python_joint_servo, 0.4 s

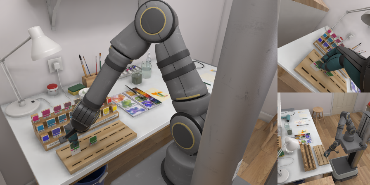R joints 2 26 35 130 -104 31 123, 425 169 110, 0 0 -100, 100 -1 0, 0, tips 12 35 104, 17 47 105, 3 48 105. Torso joints 564. Base. Camera -129 366 634, 64 -59 -49, -67 -75 2
arm.servo_j([0.043, 0.451, 0.613, 2.276, -1.824, 0.540, 2.145])
arm.gripper.move(0.000)
arm.move_thumb(0.012, 0.035, 0.104)
arm.move_index(0.017, 0.047, 0.105)
arm.move_middle(0.003, 0.048, 0.105)
torso.move(0.564)
base.move(0.000, 0.000, 0.000)

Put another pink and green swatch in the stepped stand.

arm.servo_j([0.229, 0.451, 0.548, 2.042, -1.439, 0.356, 1.517])
arm.move_thumb(0.014, 0.045, 0.100)
arm.move_index(0.017, 0.041, 0.103)
arm.move_middle(0.004, 0.044, 0.104)
base.move(0.000, 0.000, -0.001)
